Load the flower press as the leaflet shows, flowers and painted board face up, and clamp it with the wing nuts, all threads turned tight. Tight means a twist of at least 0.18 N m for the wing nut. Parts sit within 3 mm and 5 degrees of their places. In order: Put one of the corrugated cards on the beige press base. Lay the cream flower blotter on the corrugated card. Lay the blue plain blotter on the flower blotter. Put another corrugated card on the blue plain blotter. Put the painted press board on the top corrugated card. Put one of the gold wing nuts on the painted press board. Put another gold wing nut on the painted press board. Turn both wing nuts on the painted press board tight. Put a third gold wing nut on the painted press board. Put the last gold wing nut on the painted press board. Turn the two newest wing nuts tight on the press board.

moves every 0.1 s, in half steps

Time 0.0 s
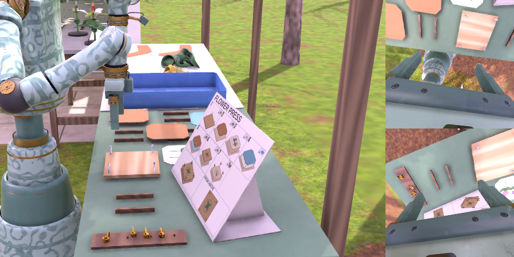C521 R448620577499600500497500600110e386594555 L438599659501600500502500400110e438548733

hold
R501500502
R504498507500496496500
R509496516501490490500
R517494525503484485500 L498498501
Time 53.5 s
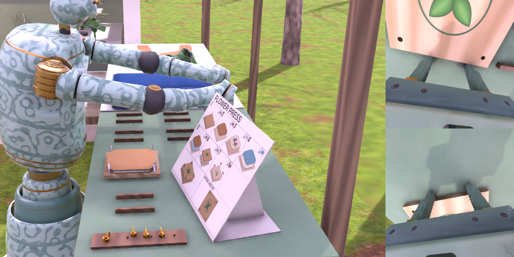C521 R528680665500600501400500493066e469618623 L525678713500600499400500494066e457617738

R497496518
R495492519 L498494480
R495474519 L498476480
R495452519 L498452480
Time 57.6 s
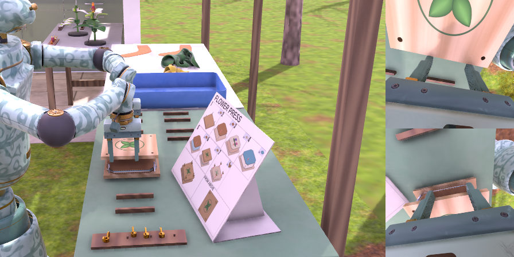C521 R447662603500600500401500488066e416610538 L442661652500600500401500489066e414609719

hold
hold
hold
R499504519 L500504479
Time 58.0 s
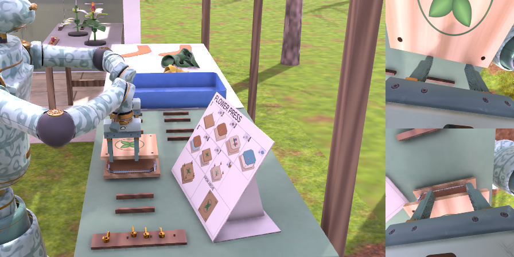C521 R447662603500600500401500488066e416610538 L442661651501600500401501489066e414609719

R506512518509502499500 L506512478495502499500
R504516519 L504514479
R498512520 L498512480
R495508519 L493508481
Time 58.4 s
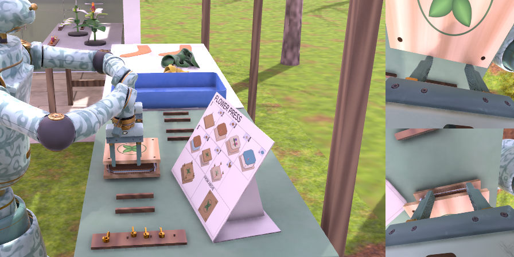C521 R449666603501600500401501489066e416612538 L444665651501600501401501489066e414612718

R493506520 L493506481
R495506519 L493506481
R495506519 L493506481
hold
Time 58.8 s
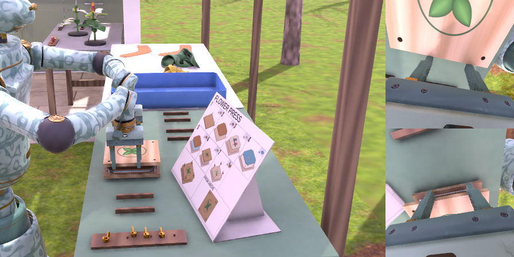C521 R449668603501600500401501488066e415613538 L444667651501600501401501489066e414613718

hold
hold
R493502520 L493502481
R493508520 L493510481
R495512519 L493514481
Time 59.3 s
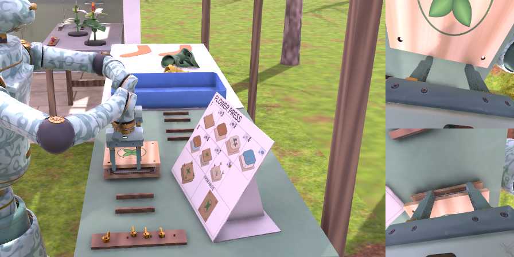C521 R449670603501600500401501489066e415614538 L444668651501600501401501489066e414614718

R495512519507500500500 L494512482
R496506514504500500500 L495506487495502499500
R497500506502500499500 L497500495499500498500
R499498498 L498494504
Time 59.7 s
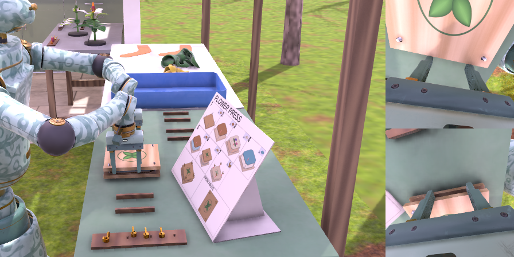C521 R449672603501600499401501488066e415615538 L443671651502600501401502489066e414616718

R500492488 L497488511499502498473
R500470484 L498464520
R500450479500500500460 L496442530
R497454444500500500460 L495450570498500501500
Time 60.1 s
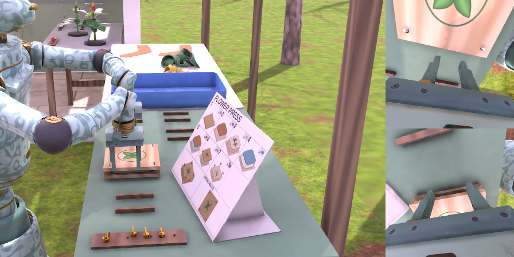C521 R449666600502600500401502488052e414612536 L443663655503600501401503490039e413611722

R497472403500502500464 L493472611
R494486378 L492484634e450500610
R492494371 L492486637e442504603
R495496369498500501500 L493488638499500503500
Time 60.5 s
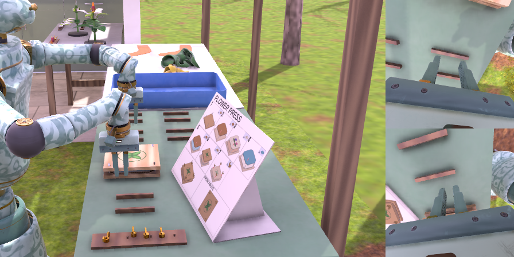C521 R448663575502600501401502489016e400610520 L442659682503600500401503490039e403610744

R496496370 L492488634
R494496367 L493490631
R494496370 L493492615
R496496370 L495494586
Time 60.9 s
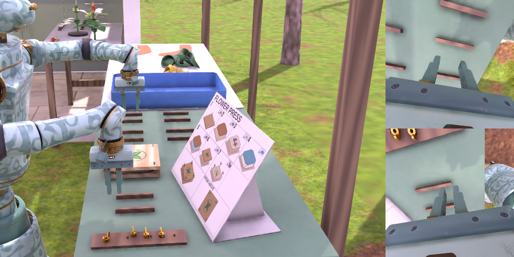C521 R448662547501600501401501489016e384608510 L441657709502600499401502490039e389609761

R496498373498502501500 L497496555
R494498378 L500498528
R496500394 L499498510501500502500
R498504425
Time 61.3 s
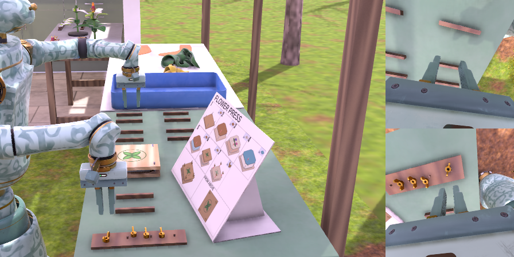C521 R447662522501600501401501490016e376606506 L441656716501600500401501490039e385609764

R497510455
R499508482
R500502496
hold
hold
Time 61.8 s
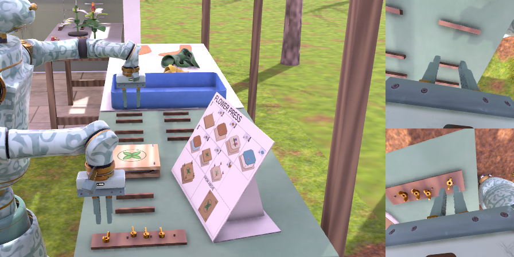C521 R447663516501600500401501490016e374606506 L441656716501600500401501490039e385609764

hold
hold
R499498503
hold
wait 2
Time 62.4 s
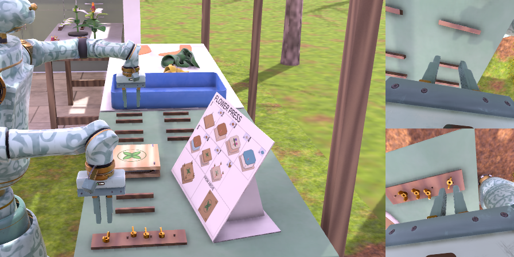C521 R447663516501600500401501490016e374606506 L441656716501600500401501490039e385609764

R499512503501524502500
R500526504501548502500
R502532503500556500500
R500532504500552500500
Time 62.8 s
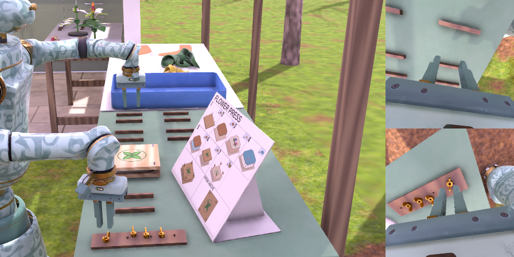C521 R447668517500600500402500518016e375607506 L441656716501600500401501490039e385609764

R499528503500534500500
R498526501500514500500
R500522500500504500500
R500518500
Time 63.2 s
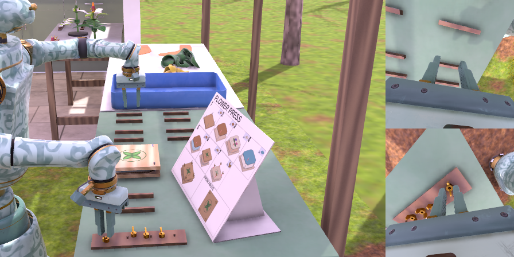C521 R447674517500600500406500533016e376608507 L441656716501600500401501490039e385609764

R498512501
R497504499500500500484
hold
R500498500
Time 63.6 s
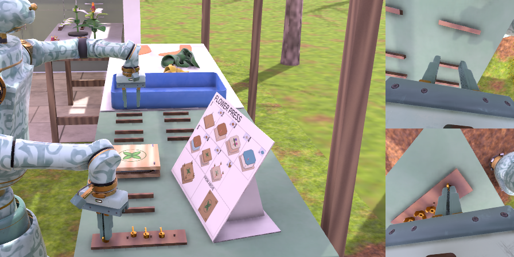C521 R447675517500600500406500534003e376608507 L441656716501600500401501490039e385609764

hold
R500494500
R500480500
R498462501
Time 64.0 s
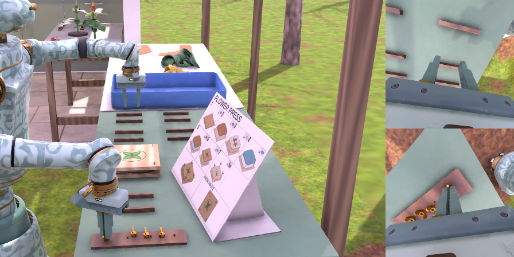C521 R447674517500600500406500533003e376608507 L441656716501600500401501490039e385609764

R499438505500498500500
R501422518500494500500
R506436559500484500500
R514462600500472500500e541498515
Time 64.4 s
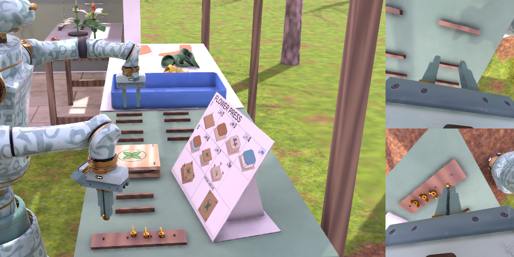C521 R448660523501600500404501528003e377606507 L441656716501600500401501490039e385609764

R518486623501466502500e554502522
R518496631501464502500
R519498632500464500500
R519498632500464500500
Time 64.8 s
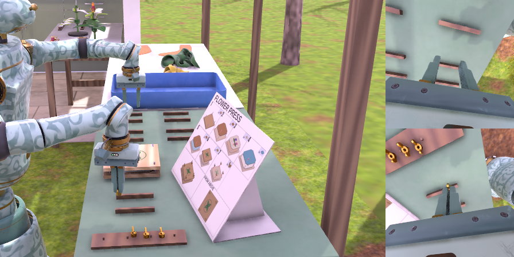C521 R452658550500600500400500502003e390607513 L441656716501600500401501490039e385609764

R517498633502464499500
R518498631502464499500
R518498631502464499500
R520500634500464500500
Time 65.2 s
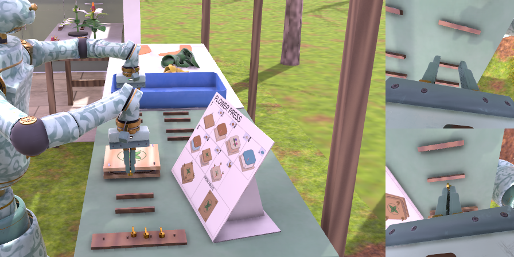C521 R456658579500600500403500475003e407610526 L441656716501600500401501490039e385609764

R519498632500464500500
R517498633502464499500
R518498631502466499500
R519498632502464499500
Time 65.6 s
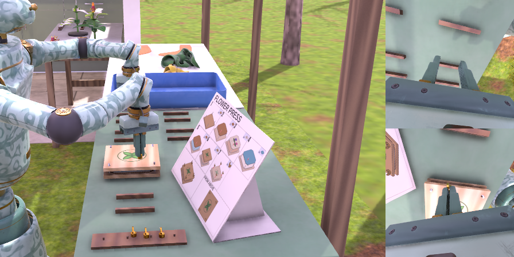C521 R460658607499600500413499451003e421611547 L441656716501600500401501490039e385609764

R518498631501464497500
R518498626501466497500
R516498611502470499500
R515498593502474499500
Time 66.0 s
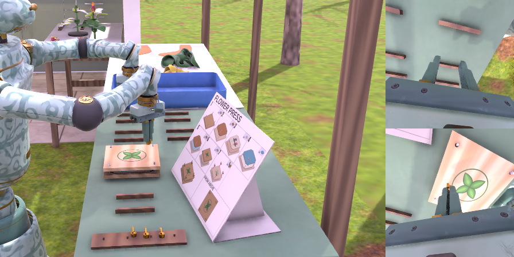C521 R464658634499600499429499430003e428611572 L441656716501600500401501490039e385609764

R511500575502480496500
R509500559501484497500
R506500534502490499500
hold
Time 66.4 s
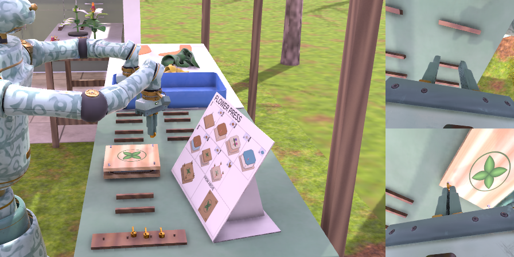C521 R466658647500600500438499422003e428611586 L441656716501600500401501490039e385609764

hold
R501498497
R500500500
R500510500
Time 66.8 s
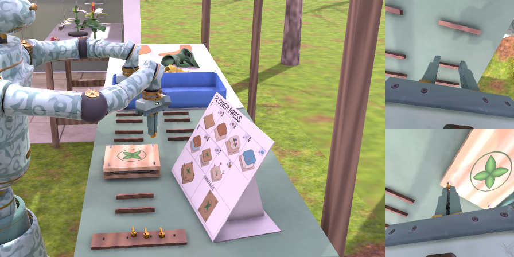C521 R466658647500600500438500422003e428612586 L441656716501600500401501490039e385609764

R500522500
R498526501
R498526501
R498520501
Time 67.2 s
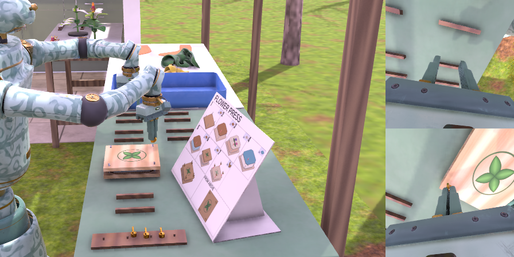C521 R466663647500600500438500422003e428615586 L441656716501600500401501490039e385609764

R500512500
R499510498
R497510499
hold
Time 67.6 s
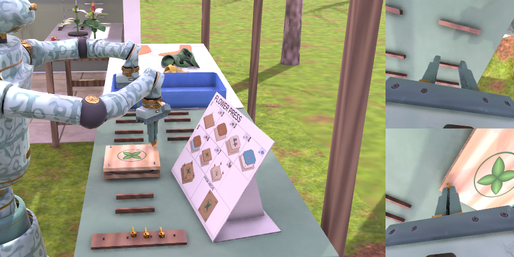C521 R466665647500600501438501422003e428616586 L441656716501600500401501490039e385609764

R497510499498508501500
R497510499498550501500
R497510499501596502500
R499510498501616502500
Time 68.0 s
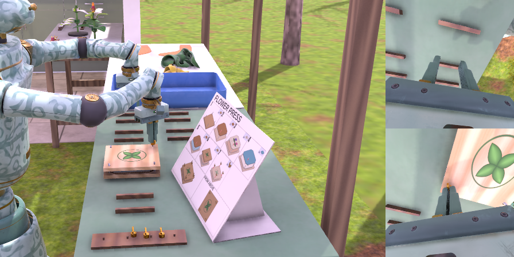C521 R466665648500600501414501448003e428614586 L441656716501600500401501490039e385609764

R499508498501622502500
R500506496500622500500
R498502497500620500500
R498502497500620500500
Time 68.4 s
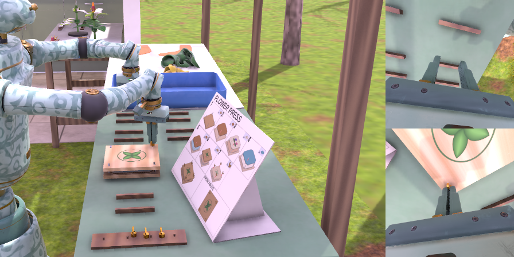C521 R466666648501600500406501535003e429610585 L441656716501600500401501490039e385609764

R498502497501622502500
R496502498501622502500
R496502498501620502500
R496502498501622502500
